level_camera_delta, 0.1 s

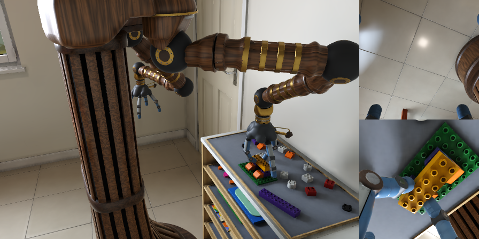R 316 700 1077, 0 100 0, -97 0 -24, 25, tips 0 -22 177, 121 0 175, -1 22 177, -128 0 172. L -277 752 1806, 0 100 -1, 99 0 -11, 195, tips 0 110 179, 110 0 179, 0 -110 179, -110 0 179. Base. Camera 767, -2 42 91, 100 4 0

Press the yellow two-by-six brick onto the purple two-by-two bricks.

R500501500500500500485t500525484i500500500m502465476r500500500 L500500500500500500500 B500500500
